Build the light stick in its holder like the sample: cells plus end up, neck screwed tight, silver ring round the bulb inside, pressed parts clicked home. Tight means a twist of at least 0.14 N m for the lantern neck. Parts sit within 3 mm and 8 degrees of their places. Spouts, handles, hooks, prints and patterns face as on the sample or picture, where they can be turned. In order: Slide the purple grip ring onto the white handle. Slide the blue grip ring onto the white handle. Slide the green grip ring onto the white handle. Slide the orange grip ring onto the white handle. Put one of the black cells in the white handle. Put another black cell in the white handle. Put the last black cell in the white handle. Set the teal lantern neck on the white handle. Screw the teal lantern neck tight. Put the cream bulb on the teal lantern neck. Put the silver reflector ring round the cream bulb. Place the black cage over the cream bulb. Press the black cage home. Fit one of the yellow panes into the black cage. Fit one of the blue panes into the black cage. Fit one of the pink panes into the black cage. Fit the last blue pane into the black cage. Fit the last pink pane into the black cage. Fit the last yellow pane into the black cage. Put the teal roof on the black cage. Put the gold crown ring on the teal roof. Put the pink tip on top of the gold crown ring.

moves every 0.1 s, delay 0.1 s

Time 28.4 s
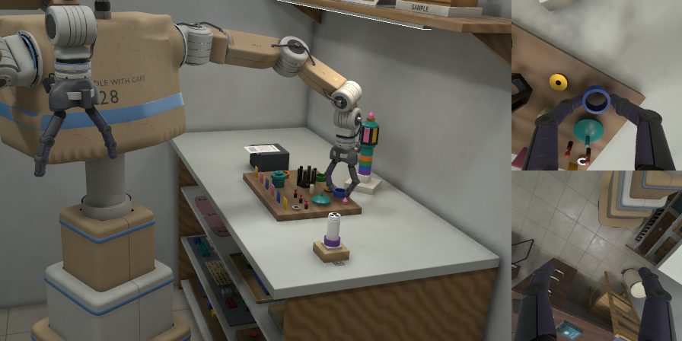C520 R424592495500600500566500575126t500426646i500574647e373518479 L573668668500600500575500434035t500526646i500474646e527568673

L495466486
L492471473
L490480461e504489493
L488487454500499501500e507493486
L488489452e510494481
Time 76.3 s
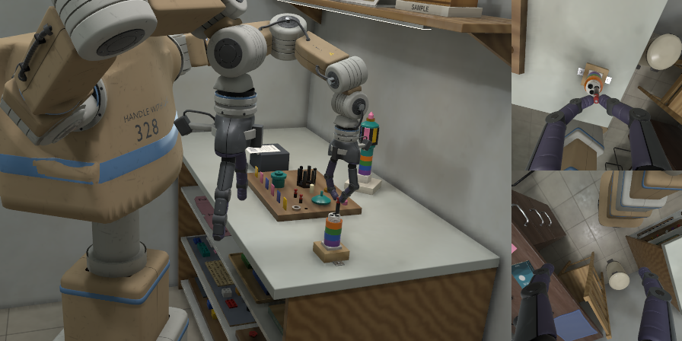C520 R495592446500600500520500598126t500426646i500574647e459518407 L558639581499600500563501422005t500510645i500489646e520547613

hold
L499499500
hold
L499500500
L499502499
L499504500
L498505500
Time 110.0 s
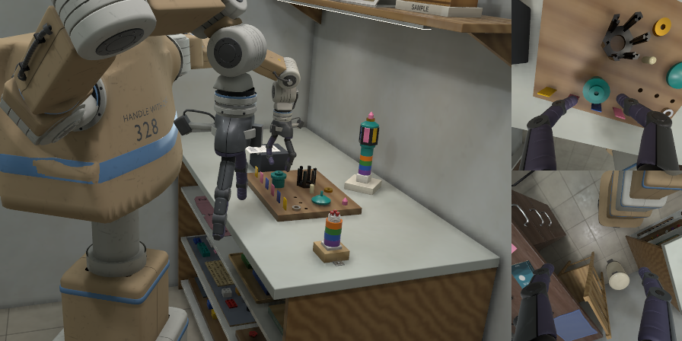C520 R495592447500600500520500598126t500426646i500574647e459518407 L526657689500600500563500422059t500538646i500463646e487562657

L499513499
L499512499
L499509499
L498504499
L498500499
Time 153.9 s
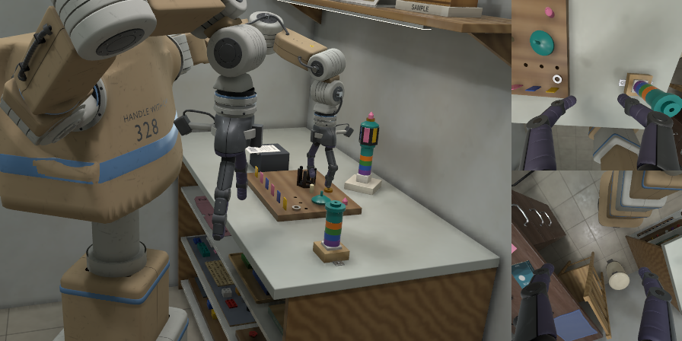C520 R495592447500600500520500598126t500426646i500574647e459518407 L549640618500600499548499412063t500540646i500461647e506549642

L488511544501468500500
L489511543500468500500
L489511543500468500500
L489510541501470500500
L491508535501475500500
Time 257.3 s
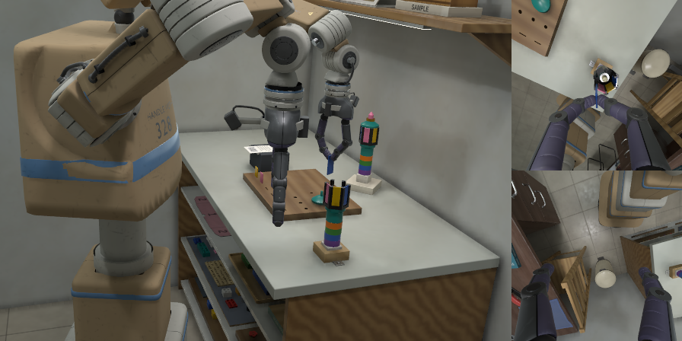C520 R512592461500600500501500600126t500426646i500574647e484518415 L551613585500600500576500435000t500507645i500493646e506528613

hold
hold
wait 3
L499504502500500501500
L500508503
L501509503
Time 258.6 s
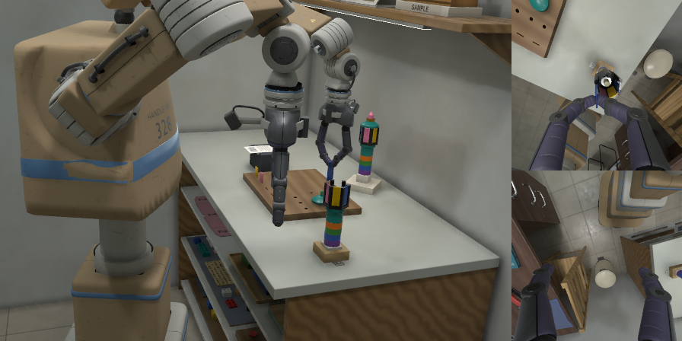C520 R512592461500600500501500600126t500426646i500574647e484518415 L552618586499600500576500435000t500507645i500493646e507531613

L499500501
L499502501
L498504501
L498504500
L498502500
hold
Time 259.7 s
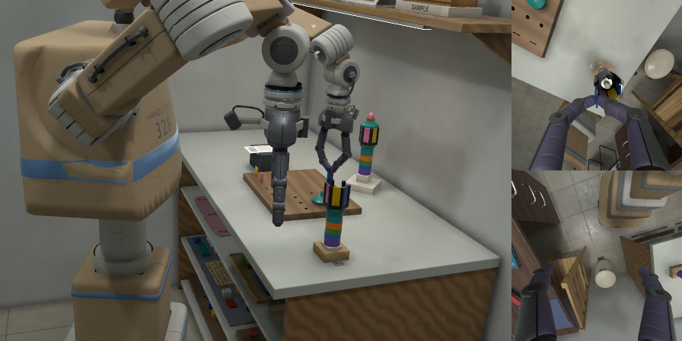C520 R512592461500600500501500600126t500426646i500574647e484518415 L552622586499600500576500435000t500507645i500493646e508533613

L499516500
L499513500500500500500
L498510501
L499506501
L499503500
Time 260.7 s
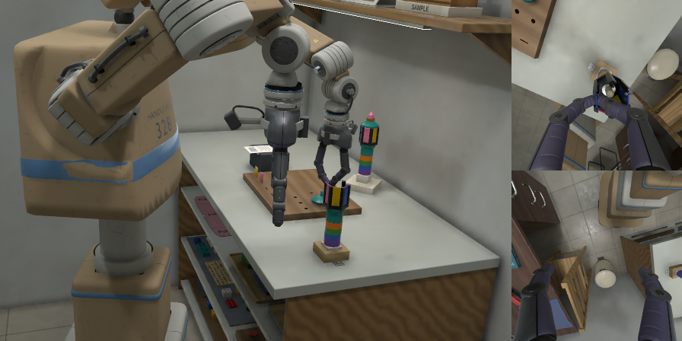C520 R512592461500600500501500600126t500426646i500574647e484518415 L552631586499600500576501435000t500507645i500493646e510539613

Lt500491496i500512495
Lt500497499i500504499
Lt500501500i500499500
Lt500503500i500497500
Lt500504500i500496500
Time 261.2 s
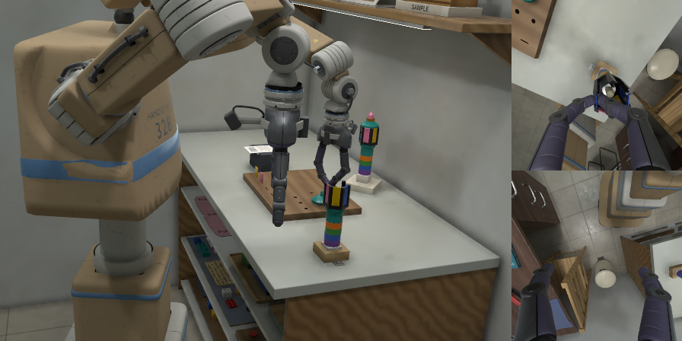C520 R512592461500600500501500600126t500426646i500574647e484518415 L552631586499600500576501435001t500508645i500491646e510539614

hold
Lt500503500
Lt500502500i500498500
Lt500502500i500498500
hold
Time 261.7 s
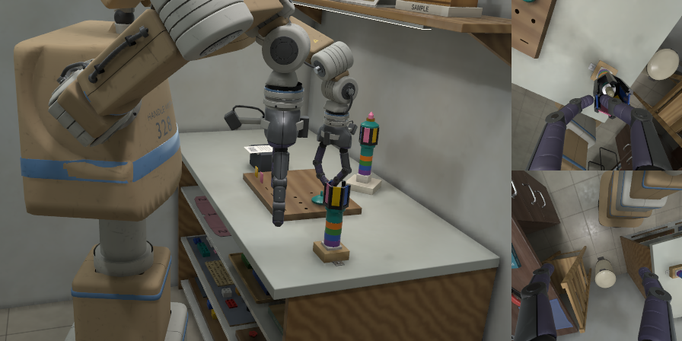C520 R512592461500600500501500600126t500426646i500574647e484518415 L552631586499600500576501435009t500513645i500488646e510539614

L499497500
L499491500
L498484502500499500500t500501500
L493482512500497500500
L489485524500494500500
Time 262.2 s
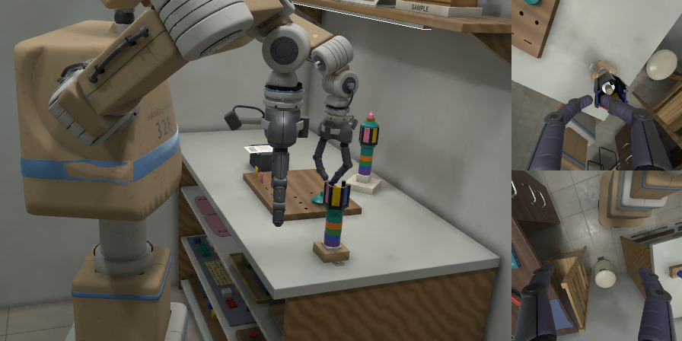C520 R513592461500600500501500600126t500426646i500574647e484518415 L552627587499600500577501436011t500514645i500486646e509537614

L485497535500491500500
L482509544500488500500
L481514547500487500500
L480515547500488501500
L479515548500488501500
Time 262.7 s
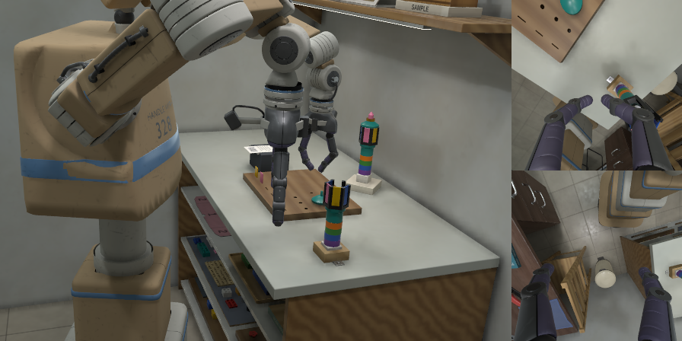C520 R512592461500600500501500600126t500426646i500574647e484518415 L544629609500600500588500452012t500515645i500486646e502537632

L481514547501487500500
L480514547501487500500
L480514547500488500500
L481514546500488499500e477517525
L481514546501487500500e478519522
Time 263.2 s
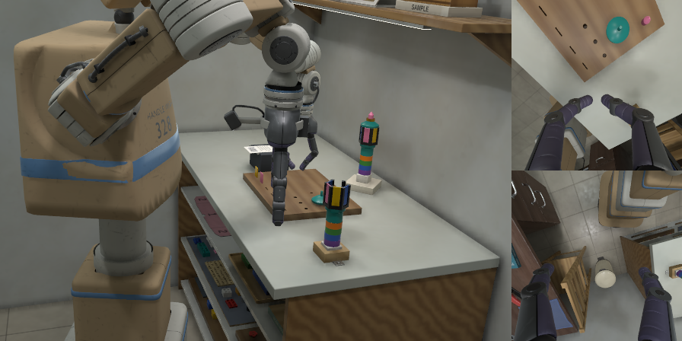C520 R512592461500600500501500600126t500426646i500574647e484518415 L534638635499600499597500474012t500515645i500486646e490543650

L481514545501487500500
L481514546501488500500
L481514547501488500500
L482513545500487499500
L481514545500487499500e486515509
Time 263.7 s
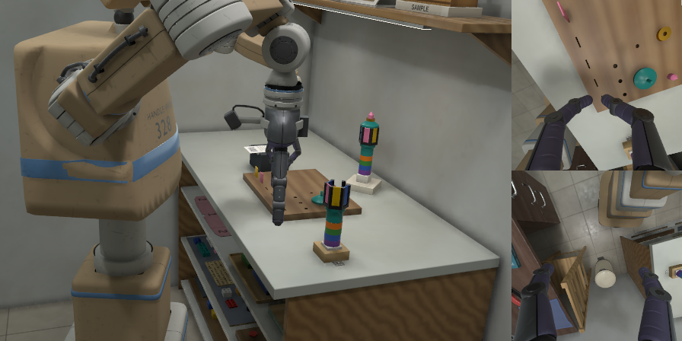C520 R512592461500600500501500600126t500426646i500574647e484518415 L525647661499600499600501498012t500515645i500486646e478552660

L481514546501488500500e491518506
L481514546501488500500e496514502
L481513544501488499500e499512501
L484510538501489499500e503513498
L485509533501490500500
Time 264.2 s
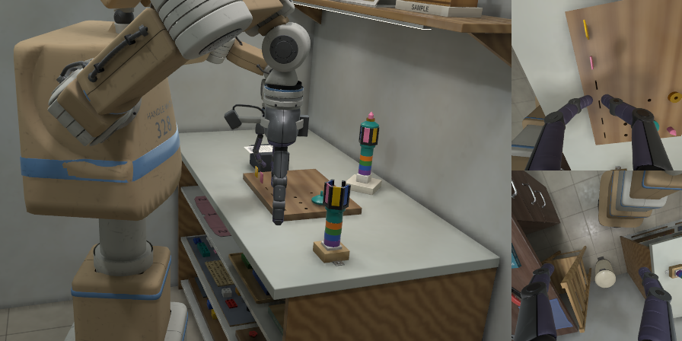C520 R512592461500600500501500600126t500426646i500574647e484518415 L516655687500600499598500521012t500515645i500486646e473559663

L490506523501494500500
L494503514501496500500
L496501506
hold
L499498499
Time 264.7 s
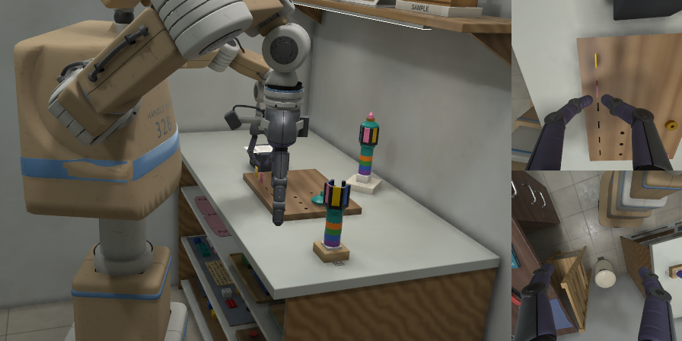C520 R512592461500600500501500600126t500426646i500574647e484518415 L512658696500600499595500530012t500515645i500486646e476564661

hold
hold
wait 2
L498497497
L499497496
hold
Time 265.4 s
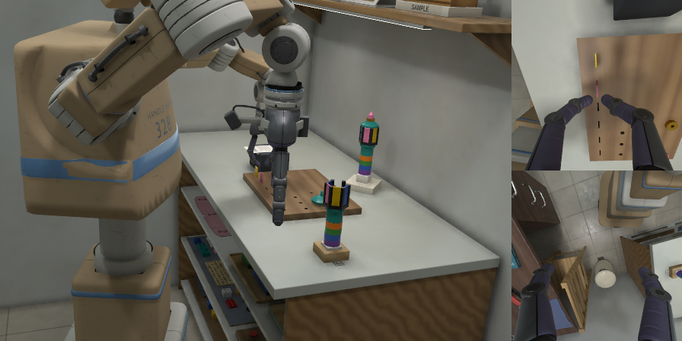C520 R512592461500600500501500600126t500426646i500574647e484518415 L512658696500600500595500530012t500515645i500486646e476564662

hold
hold
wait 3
L498504500
L498510500
L499512500
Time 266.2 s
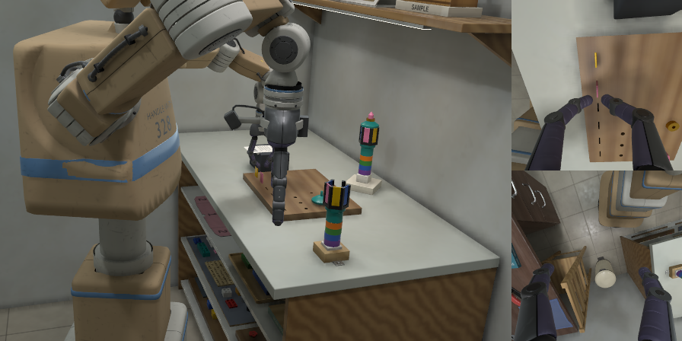C520 R512592461500600500501500600126t500426646i500574647e484518415 L512659696500600500595500530012t500515645i500486646e476565661

L499512500
L499511499
L499509499
L499504498
hold
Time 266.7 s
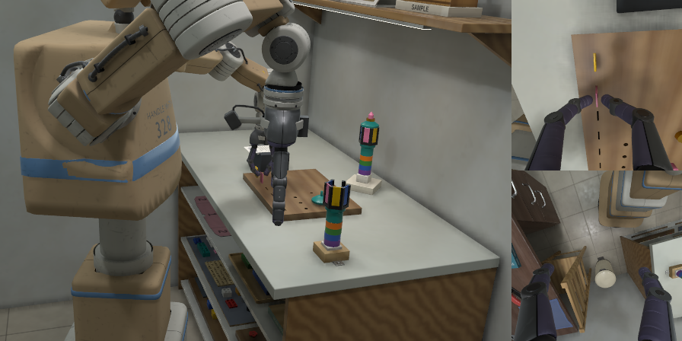C520 R512592461500600500501500600126t500426646i500574647e484518415 L512667696500600499595501530012t500515645i500486646e479570659

L498498499
hold
Lt500496500i500504500
hold
Li500504500
Lt500496500i500505500
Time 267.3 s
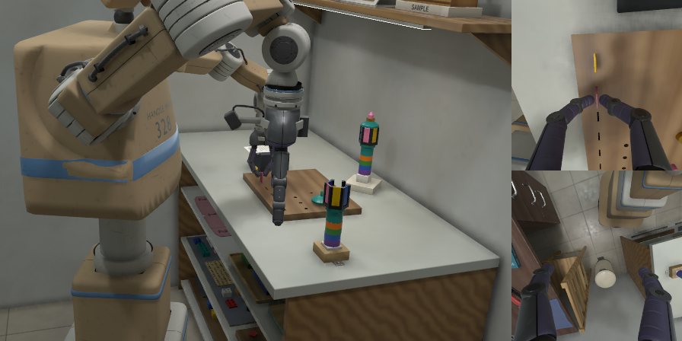C520 R512592461500600500501500600126t500426646i500574647e484518415 L512667696500600500595500530005t500511645i500489646e479570659

Lt500496501i500505500
Li500505500
Lt500499499i500503498
Lt500494496i500510494
Lt500489494i500517491
Lt500488494i500517491
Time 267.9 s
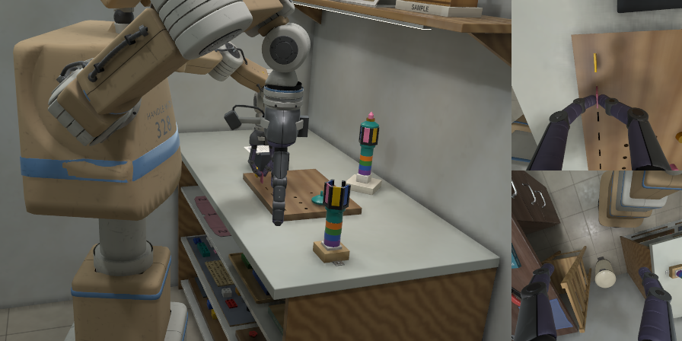C520 R512592461500600500501500600126t500426646i500574647e484518415 L512667696500600500595500530000t500509646i500493646e479570659

L499497498
L499492498
L498487499
L499484499
L499482497
L502479491
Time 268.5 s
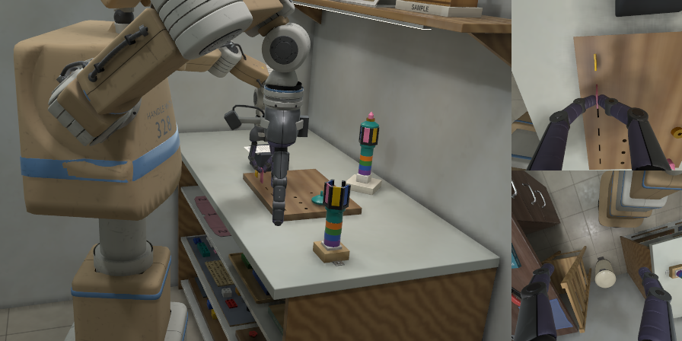C520 R512592461500600500501500600126t500426646i500574647e484518415 L512663696500600500595500530000t500508645i500494646e477567660

L506476482
L512475470
L517476459
L519477455500499500500
L520477454
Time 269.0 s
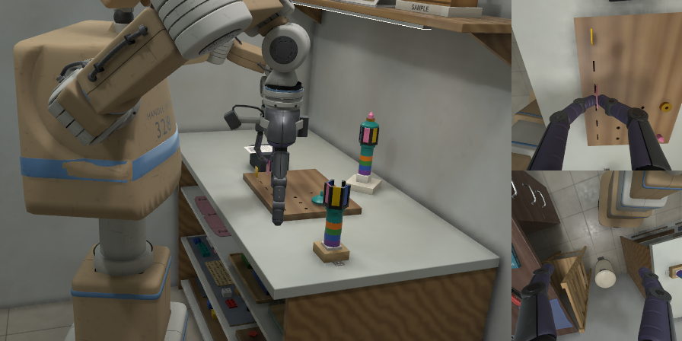C520 R512592461500600500501500600126t500426646i500574647e484518415 L518651684500600500595500530000t500508645i500494646e472559664

L519477455
L519477456e516487491
L520477455e521483488
L519477454e523481485
L519478455e524479482
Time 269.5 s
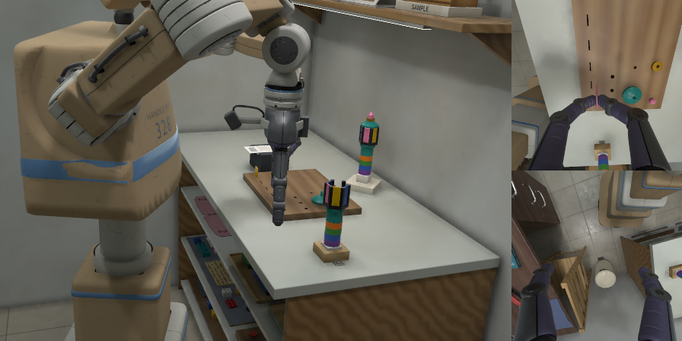C520 R512592461500600500501500600126t500426646i500574647e484518416 L529639660500600501595500531000t500508645i500494646e478552660

L519477455499499500500e524481480
L519476455e525481477
L520477455e526482474
L520477455e526482470
L520477455e525481467
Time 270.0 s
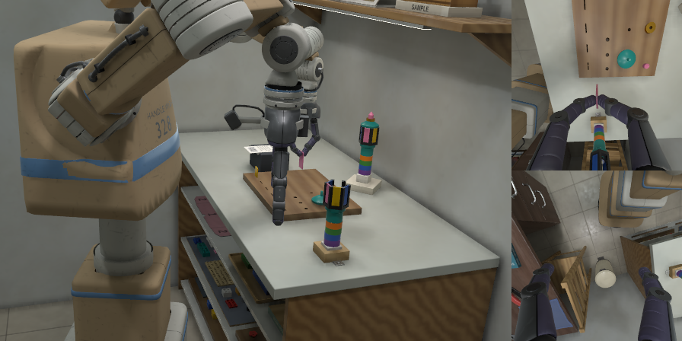C520 R512592461500600500501500600126t500426646i500574647e484518416 L539628635500600500595500532000t500508645i500494646e490542649

L519478456
L519477455e522485462
L519479454500499500500e521485457
L520482454e521490454
L520489454e520498453
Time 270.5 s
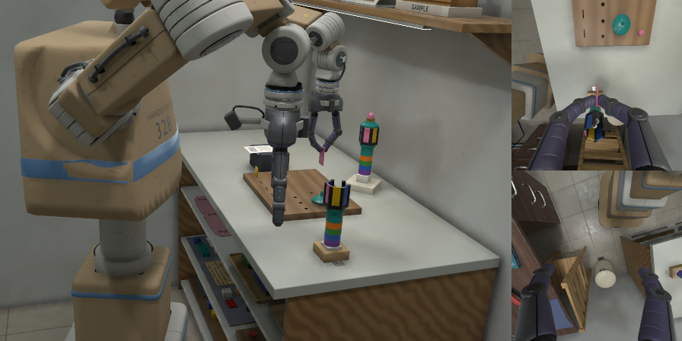C520 R512592461500600500501500600126t500426646i500574647e484518416 L550616610500600500595500532000t500508645i500494646e501532630

L520494454
L518497458
L515498464499499499500
L511499475
L506499485
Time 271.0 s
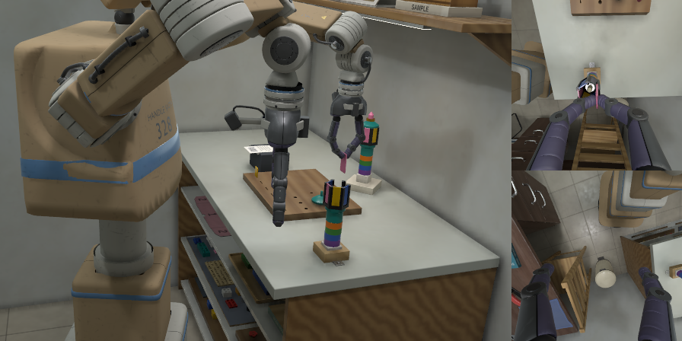C520 R513592461500600500501500600126t500426646i500574647e484518416 L560613587500600500594500533000t500508645i500494646e509533605

L501499494
L499499499
hold
hold
hold
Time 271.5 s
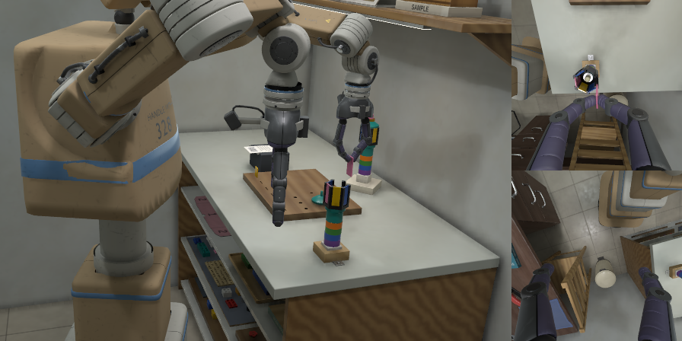C520 R512592461500600500501500600126t500426646i500574647e484518415 L563613582500600500594500533000t500508645i500494646e510534599

hold
L497499502
L497500503
L497500503
Li500516493
hold
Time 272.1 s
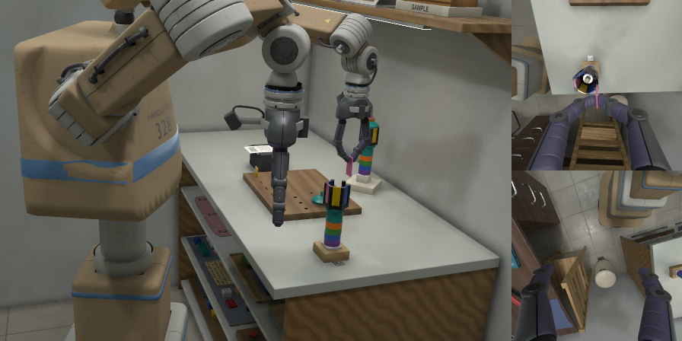C520 R512592461500600500501500600126t500426646i500574647e484518415 L563613583500600499594500533000t500508645i500494646e510534601

hold
hold
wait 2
L496503502500500502500
L496508504500500503500
L497509504
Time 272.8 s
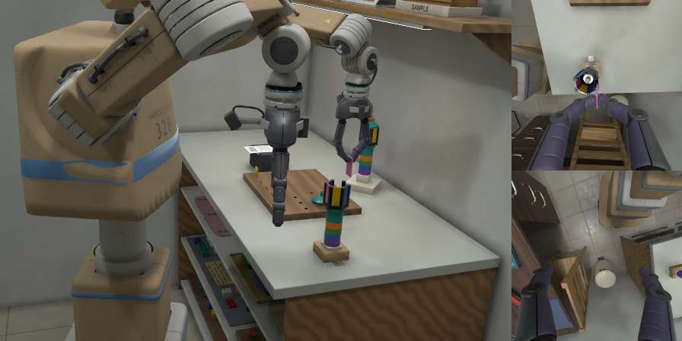C520 R512592461500600500501500600126t500426646i500574647e484518415 L562614583499600499594501533000t500508645i500494646e510535600

L497508502
L497505501
hold
hold
hold
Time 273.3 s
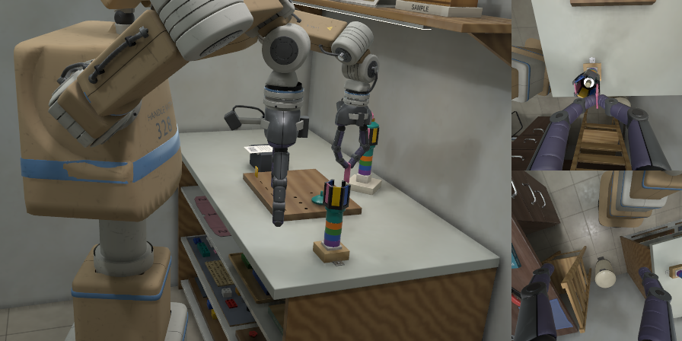C520 R512592461500600500501500600126t500426646i500574647e484518415 L562618584498600500594502533000t500508645i500494646e511537600

L498501502
L498503502
L497504501
L497504500
hold
hold
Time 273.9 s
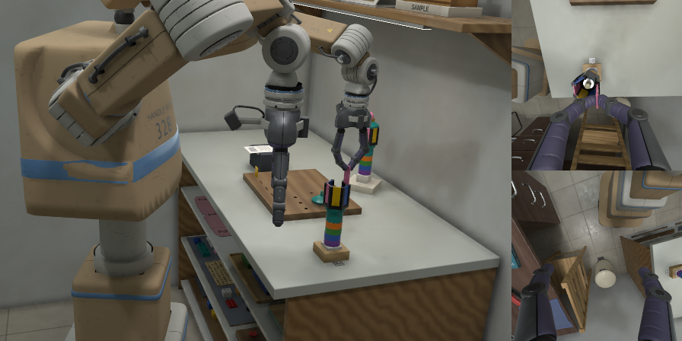C520 R512592461500600500501500600126t500426646i500574647e484518415 L562620584498600500594502533000t500508645i500494646e511538601

hold
hold
L498504501
L498510501
L498514501
